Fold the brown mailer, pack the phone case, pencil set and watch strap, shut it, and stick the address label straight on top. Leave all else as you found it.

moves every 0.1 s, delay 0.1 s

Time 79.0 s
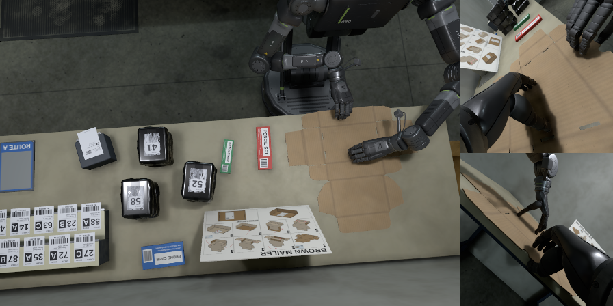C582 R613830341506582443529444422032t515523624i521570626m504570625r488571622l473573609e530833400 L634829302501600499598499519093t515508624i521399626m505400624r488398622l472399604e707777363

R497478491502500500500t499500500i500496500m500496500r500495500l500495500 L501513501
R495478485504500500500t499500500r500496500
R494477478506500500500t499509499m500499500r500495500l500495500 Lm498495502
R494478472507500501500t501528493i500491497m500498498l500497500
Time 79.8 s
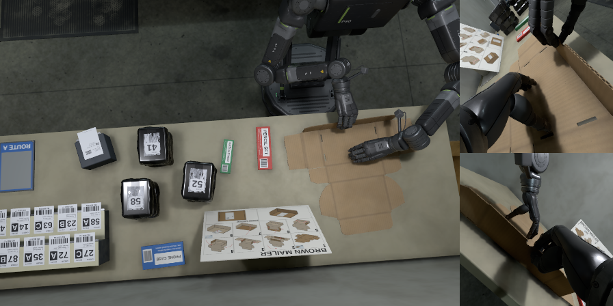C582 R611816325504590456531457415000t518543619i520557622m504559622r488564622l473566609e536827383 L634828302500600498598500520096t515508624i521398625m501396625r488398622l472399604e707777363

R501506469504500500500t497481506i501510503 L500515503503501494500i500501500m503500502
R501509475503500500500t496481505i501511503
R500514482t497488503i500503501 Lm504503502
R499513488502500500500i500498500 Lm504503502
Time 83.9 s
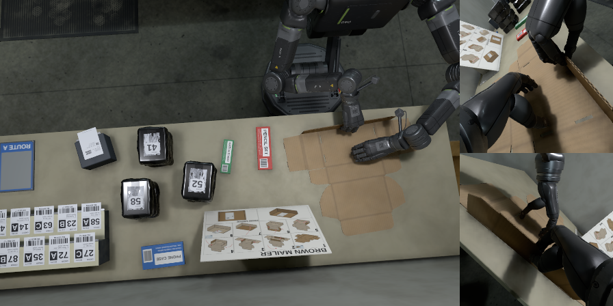C582 R618822325505599486533485407000t517539622i521551625m506550623r487548622l472550609e545822373 L634825303501600500597499523073t515496624i521409626m504409625r488409622l472404607e708776363

L510472508500484510500t500496500i500504500m500505500r500504500l500508502
L510473508500484511500t500496500i500501500m500501500e528492518
L511475510500484511500t501486500i500506500m500503500
L512478512499484511500t500499500i500501500m500501500r500501500
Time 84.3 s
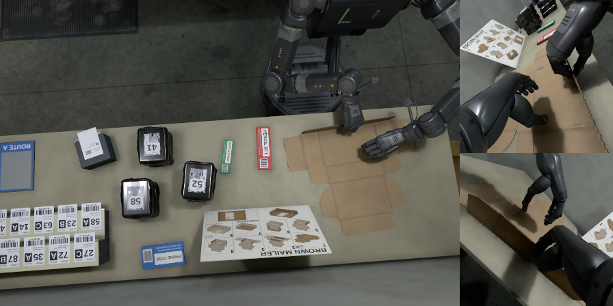C582 R618822325505599486533485407000t517539622i521551625m505549623r487546621l473549609e545822373 L638814306487599498589513544061t515490624i521414626m504413625r488414622l473413609e719773370

L513482515498484510500t500503500i500501500m500502500
L514485517496484509500i500499500
L515490520495484508500t500503500
L516493523495484507500
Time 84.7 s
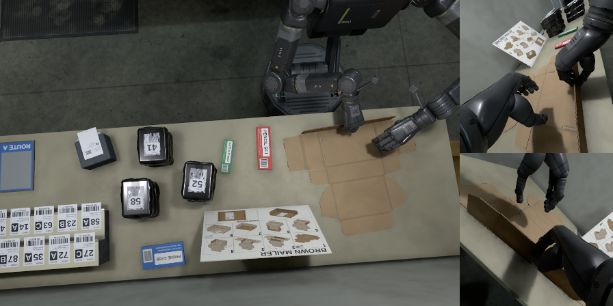C582 R618822325505599486533485407000t517539622i521551625m505549623r487546621l473549609e545822373 L643806312474596489573527563059t515490624i521416626m504415625r488415622l473413609e731771381

L517494524495484507500
Rt503535480i497472484m500491494r502495498 L517494525495484508500
L516496525495484508500
L516496525495484508500
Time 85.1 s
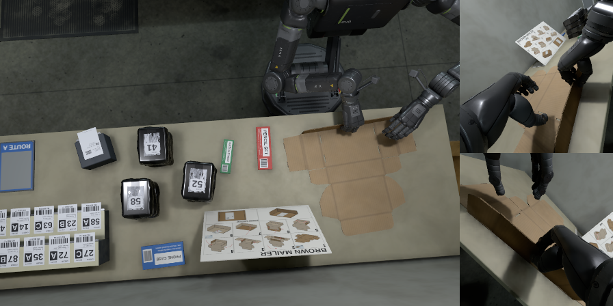C582 R618822325505599486533485407000t517539622i521551625m505549623r487546621l473549609e545822373 L650804322468591474553540575060t515490624i521416626m504415625r488415622l473413609e741772396

L517495524495484507500
L516495522496485507500
L509497513497491504500
hold
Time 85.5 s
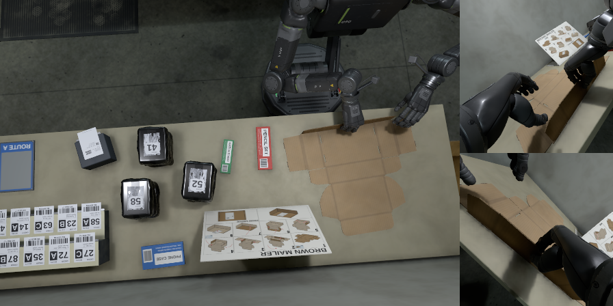C582 R618822326505599486533485407000t517539622i521550625m505549623r488546622l473549609e545822373 L657802331466586461531550581060t515490624i521416626m504415625r488415622l473413609e747775412

L499500499500500500500
hold
L499502499
L499513498501500500500
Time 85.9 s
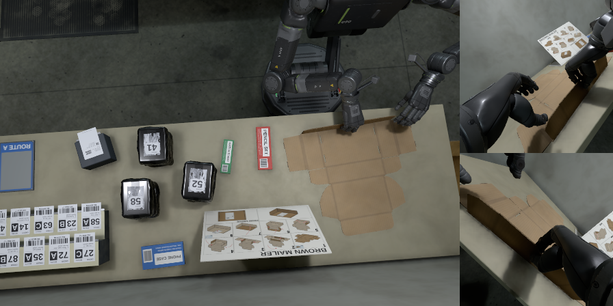C582 R618822326505599486533485407000t517539623i521550625m505549623r488546622l473549609e545822373 L657802332466585460530550581060t515490624i521416626m504415625r488415622l473413609e747775414

Rt503535481r501495497 L499525497502500499500
L500533496502500499500
L500531494502500499500e496510496
L499520483502503499500
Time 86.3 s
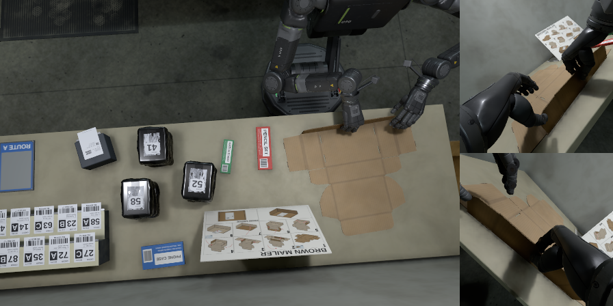C582 R618822326505599486533485407000t517538623i521550625m505549622r488546621l473549609e545822373 L657812331467586462531548582060t515490624i521416626m504415625r488415622l473413609e746778413

L498507470502507499500
L492501465502510498500
L485499465502512496500
R500506501 L474499471500515495500
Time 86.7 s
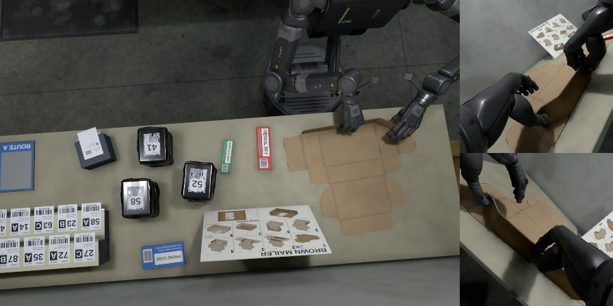C582 R618822326505599486533485407000t517538623i521550625m505549622r488546621l473549609e545822373 L655816319465588468541545580061t516492624i521416626m504415625r488415622l473413609e743778405

L466499479499516496500
L463499490498516497500t499498500
L465499499498515497500
L473499504498512498500t499497500e487488480
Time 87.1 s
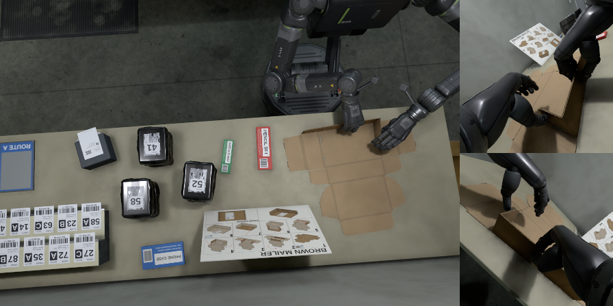C582 R618822326505599486533485407000t517538623i521550625m505549622r488546621l473549609e545822373 L642816312464590476560543567062t515492624i521416626m504415625r488415622l473413609e736773388

L481499506499508499500t500497500e492492488
Rt502534481i497472483m500491494 L486499507500505500500e496497494
L488499508t501498500e497500496
L493499505500502500500t502498500e498500498
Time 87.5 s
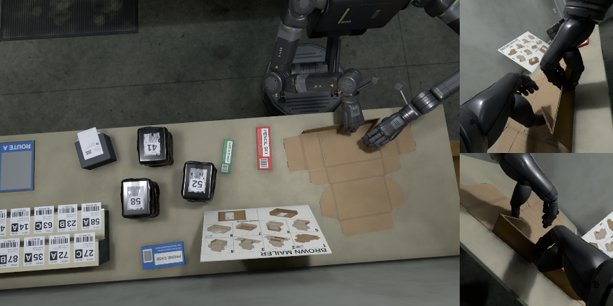C582 R618822326505599486533485407000t516538623i521550625m503548622r488546621l473549609e545822373 L634816315463590479568542560060t514491624i521416626m504415625r488415622l473413609e732770382

Rm503493496 L499498501501501500500e500498500
L512490492504497500500e504486502
L525481486507494499500e507478505
Rt502534482i497472483m499490494 L527470487507493498500
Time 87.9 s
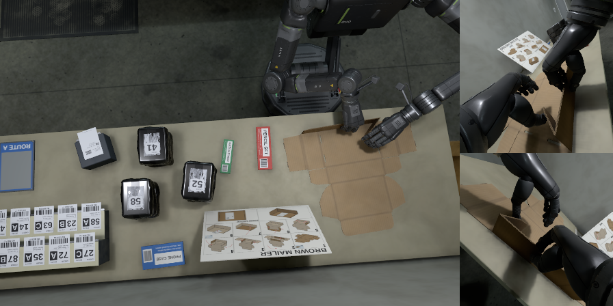C582 R618822326505599486533485407000t517538623i521550625m507549622r488546621l473549609e545822373 L637814313463591481567540562059t515490624i521416626m504415625r488415622l473413609e732767382

L521466494505494498500t501500500
L512476498502496498500t500501500
L504491500
Rm500491495
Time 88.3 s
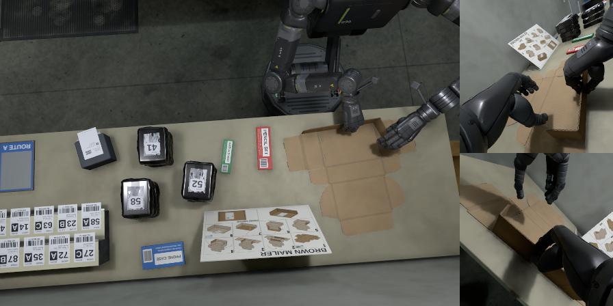C582 R618822326505599486533485407000t516538623i521550625m505548622r488546621l473549609e545822373 L645803311467593484563535569059t515490624i521416626m504415625r488415622l473413609e735760385

hold
hold
Rm498490493
R500505501 L502499498504498501500t500494500i500505500m500506500r500506500l500506500
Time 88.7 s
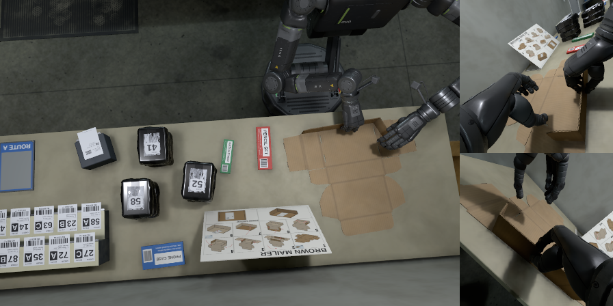C582 R618822326505599486533485407000t517538623i521550625m507548622r488546621l473549609e545822373 L645803311467593484563535569060t515490624i521416626m504415625r488415622l473413609e735760385

R500503501501500500500 L507499495510493504500t500489500i500510500m500511500r500511500l500512500
R499502501501499499500m501492496 L510499492514490506500t500488500i500511500m500512500r500512500l500512500
R499500501 L511500492516489506500t499500500i500501500m500501500r500506500l500505500
R499498502501499499500 L511500493516490506500t500489498i500506499m500503499r500505500l500504500
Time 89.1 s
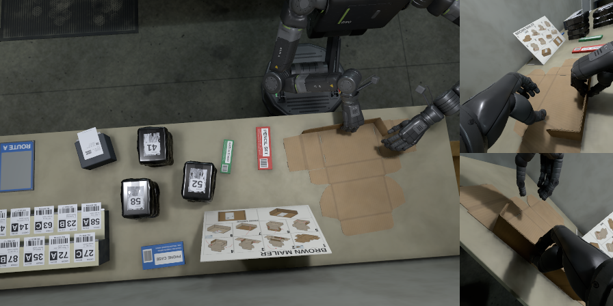C582 R618821326506599487534486407000t517538623i521550625m507548623r488545621l473549609e545822373 L648803309461592496552525582039t515480624i521426626m504426625r488427622l472426609e735760385

R499497502501500498500i497472483m498489493r501496498 L511499493515490506500t500499500i500504500m500503500r500502500l500502500
R499495502500500498500 L512499493515489506500t500497500i500505500m500505500r500502500
R499495502 L511499494516489505500t501493499i500505499m500502500r500501500e499496499
R498494501500499499500i497472483m500492495r501497498 L511500494516489505500t502476493i500512497m500506498e497496496
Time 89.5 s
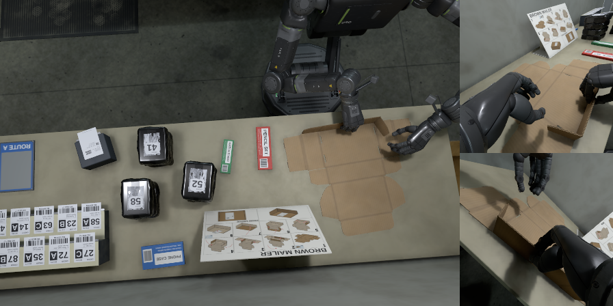C582 R618820326508599488534486407000t516537623i521550625m505548622r488545621l473549609e544822373 L653803307453588508538512592032t515477624i521430625m504430625r488429622l472428609e735760385

R498494501501499498500 L511500493516490506500t500499500i500502500m500501500e497498496
R498495501 L512501494516490506500t499509502i500496501
R498495502500499498500 L512499494515489506500
R498495502500499497500r500498499 L512500494515489505500
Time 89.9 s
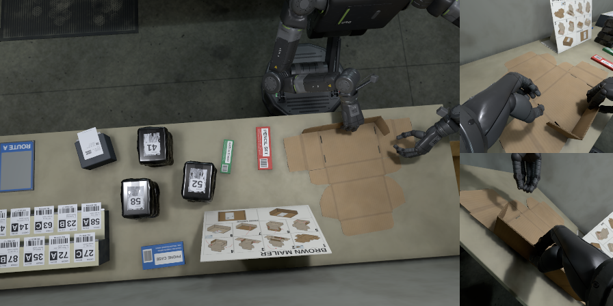C582 R618819326510599489534486407000t516537623i521550625m505548622r488545621l473549609e544822373 L658803304443580521524492597025t515472624i521433625m504431625r488430622l472428609e734759384

R498495502501499497500 L511500494515489505500
R498495501501500497500 L511500494515490506500i500499500
R498495501501499497500 L512501494516490506500
R498495502500499497500 L512501494516489506500
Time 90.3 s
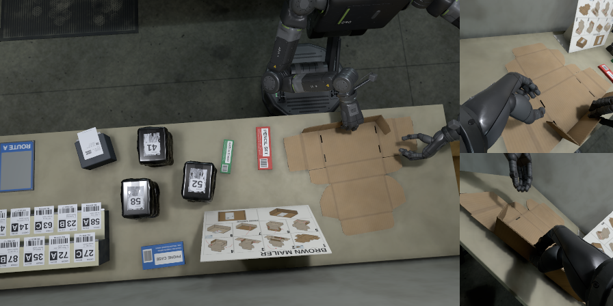C582 R618817326515598490535485407000t516537623i521550625m505548622r488545620l473549609e543822373 L663803302432568527510472595030t515476624i521431625m504431625r488430622l472428609e733760383

R497495502500499497500 L511500494515489506500
R498495502501499497500 L511500495515490505500
R498494501501499497500 L511500495516490505500
R498494501500499497500 L511500495516489506500e496498496
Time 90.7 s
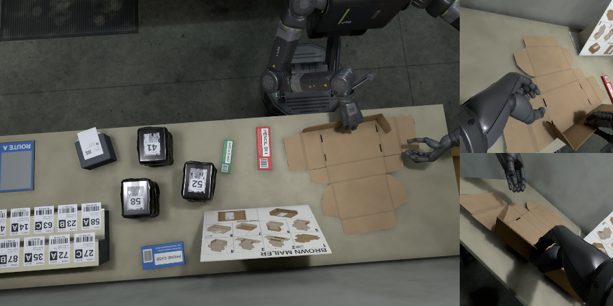C582 R617815327518598491535485408000t516537623i521550625m505548622r488545620l473549609e542822374 L668803299422555531499451587030t515476624i521431625m504431625r488430622l472428609e732761381

R498495501500499497500 L511501495516489506500
R498495502501499497500i497471482m500492494 L512500495515489506500
R498495502501499497500 L512500496515490506500
R498495502501499497500 L511500496515490506500
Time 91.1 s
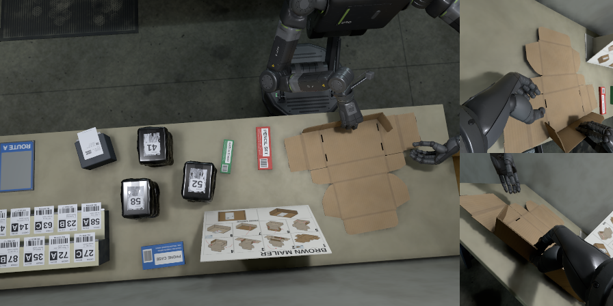C582 R617813327522597492536484408000t516537623i521549625m506548622r488545620l473549609e542822374 L673804297413540528492432573030t515476624i521431625m504431625r488430622l472428609e730761379

R498495501501499497500m499490494r501499500 L510501496516490505500
R497495501500499497500 L511501495516489505500
R497496502500499497500 L511500496516489506500
R498495502501500497500t503535482m501494496 L511500496515490506500
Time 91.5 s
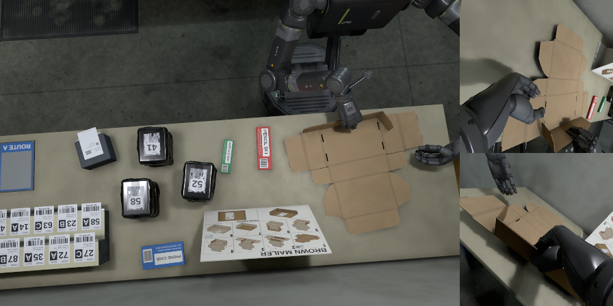C582 R617811327526596493537483408000t516537623i521549625m504547622r488545621l473549609e541822375 L677804294406526522489416554030t515476624i521431625m504431625r488430622l472428609e728762377

R498495501501499497500 L511500496515490506500
R498495501500499497500 L511500496515489506500
R498495501500499497500 L510500497516489506500
R498495502501499497500 L510500497516490506500
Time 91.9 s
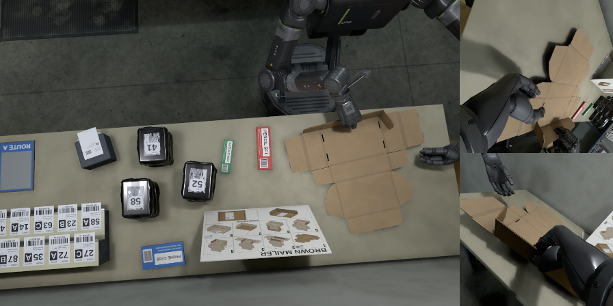C582 R616810327530595494537482409000t516537623i521550625m504548622r488545621l473549609e540823375 L682804292401513511491406532030t515476624i521431625m504431625r488430622l472428609e726764374

R498495502501499497500 L511500496515490506500e491510493
R497495502501499497500 L510500496515490506500e490511493
R497495501500499497500 L510500497516489506500e491509493
R498495501500499497500 L507505498512492504500e490510494
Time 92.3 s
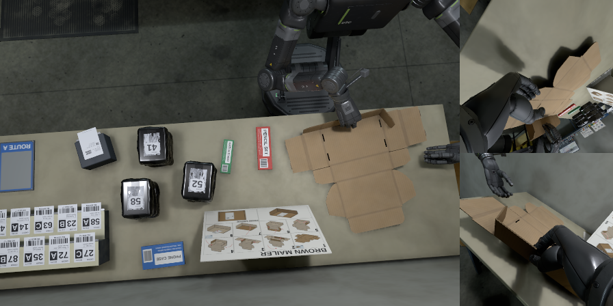C582 R616808328533594495537482409000t516537623i521549625m504548622r488545621l473549609e540823375 L687804289400503497497400508030t515476624i521431625m504431625r488430622l472428609e722767372

R498495502501500497500 L503516500506496502500
R498495502501499497500 L500524501
R498495501501499497500 L499526501
R498496501500499497500 L499520501
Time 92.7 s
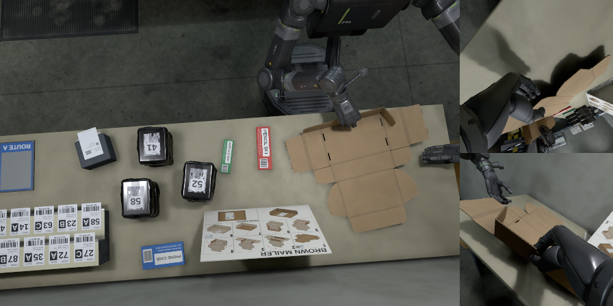C582 R615806328537593496538482409000t516537623i521550625m504548622r488545621l473549609e539823376 L689812289400500492500400500030t515476624i521431625m504431625r488430622l472428609e719772370

Ri497470481m501493496r500499500 L499510501
hold
Rm500492495
Rm498489493
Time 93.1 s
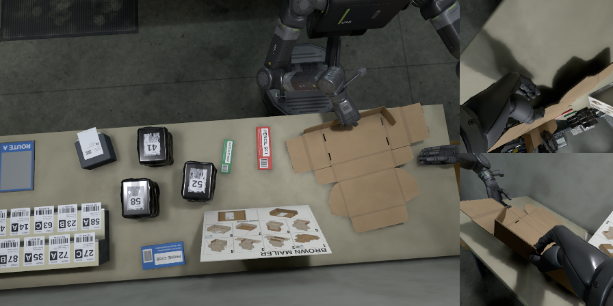C582 R615806328538592496538481409000t517537623i521549625m507548622r488546621l473549609e538823377 L689816289400500492500400500030t515476624i521431625m504431625r488430622l472428609e716775368

hold
Rm499491495 L498498501
Rm500493496 L498497501
L498496501
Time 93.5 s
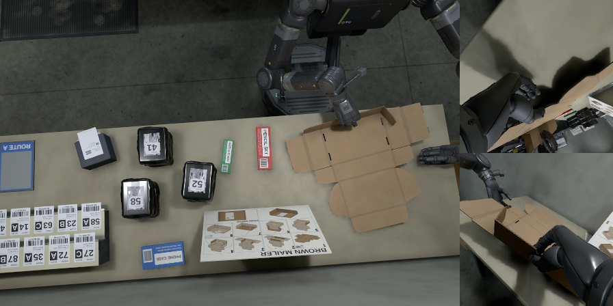C582 R615806328538592496538481409000t517537623i521549625m506547622r488546621l473549609e538823377 L689816289400500492500400500030t515476624i521431625m504431625r488430622l472428609e717775368

Rm498490494r500499499
hold
hold
L494496503502496496500t500498500r500501500l500501500
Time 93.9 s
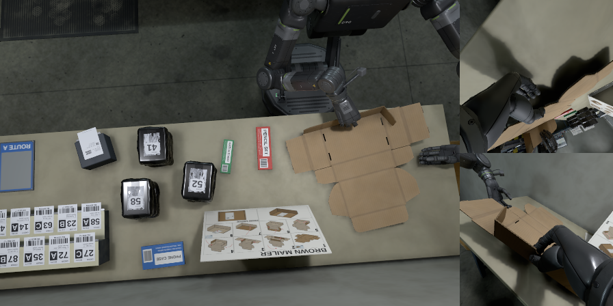C582 R615806328538592496538481409000t517537623i521549625m506547622r488546621l473549609e538823377 L689815289400500492500400500030t515476624i521431625m504431625r488430622l472428609e717775369

Ri497471482m499492495 L487493506503493491500t501493499i500503500m500502500
R499498502 L483491508503492489500t500499500i500501500m500501500
L479492506503492490500t500494499i500503500m500502500
R499499501m498490494 L474495503503494492500t500500501m500503500r500503500l500503500
